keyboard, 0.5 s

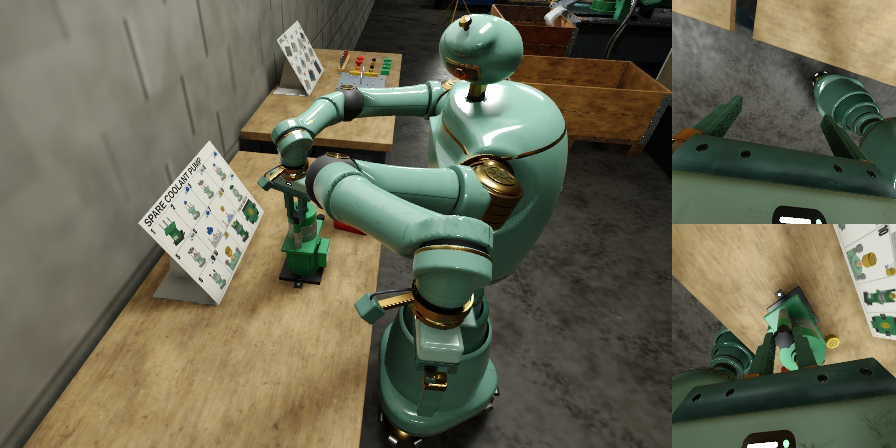R -90 614 803, 0 100 1, -86 0 51, 25. L 126 493 308, 0 100 0, 10 0 99, 110. Base. Camera 853, 1 63 78, 100 -2 0

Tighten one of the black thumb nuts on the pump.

R> e20 x25
